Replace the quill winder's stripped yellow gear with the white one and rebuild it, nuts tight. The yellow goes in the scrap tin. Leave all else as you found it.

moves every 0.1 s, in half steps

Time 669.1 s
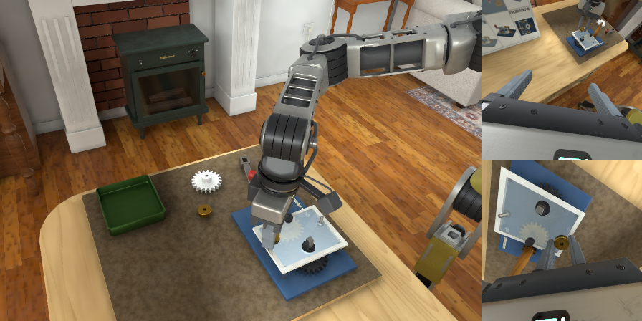C540 R522638358500600500460500408027e547586425 L615591312427567517526504597110e697604272

R500500500500394500500
R500500500500394500500
R500500500500394500500
R500500500500394500500
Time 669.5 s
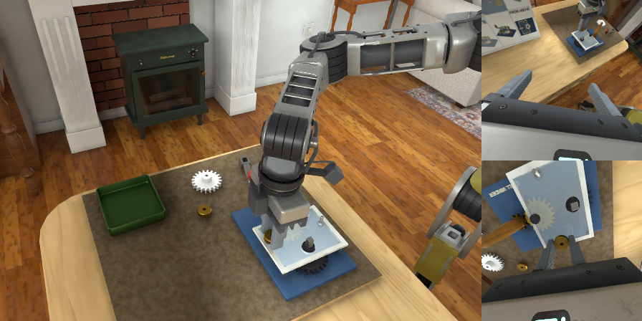C540 R522637358500600500546500411027e547585426 L615591312427567517526504597110e697604272

R500500500500402500500
R500498500500438500500
R500498500500476500500
hold
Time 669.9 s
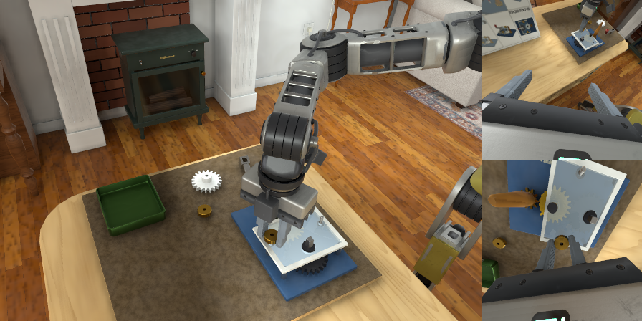C540 R522637358500600500582500443027e547584426 L615591312427567517526504597110e697604272

hold
R500500500500508500510
R500502500500516500509
R500502500500528500500
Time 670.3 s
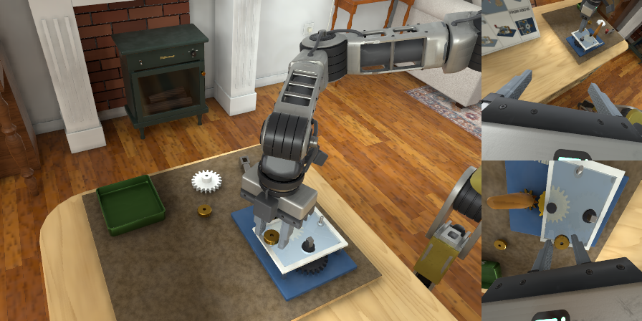C540 R522637358500600500579500438036e547584426 L615591312427567517526504597110e697604272

R502502499500536500500
R502500499500526500500
R500500500500510500500
hold
